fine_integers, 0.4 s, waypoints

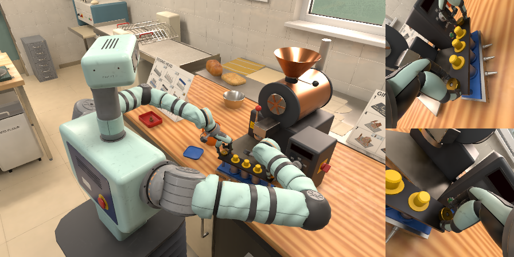R 505 -250 123, -1 1 -100, 100 -8 -1, 14, tips 8 21 104, 13 58 105, 6 37 55. L 477 -31 122, 0 1 -100, -72 70 1, 13, tips 15 -23 104, 12 -59 105, 5 -36 56. Base. Camera -247 -559 870, 58 58 -57, 70 -71 -1
50475,-25014,12277,-23025,-21235,13,1366,842,2082,10404,1339,5765,10500,576,3652,5484,47655,-3065,12151,-12229,28928,196,1258,1509,-2253,10401,1199,-5895,10526,542,-3648,5650,0,0,0

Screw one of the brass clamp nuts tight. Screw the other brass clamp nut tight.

50534,-24979,12305,-29150,-11650,40,0,1642,3082,10204,1452,4924,10285,576,3752,5284,47685,-3078,12218,-980,31387,5,42,1154,-3065,10213,1451,-4739,10190,543,-3652,5351,-15,3,1
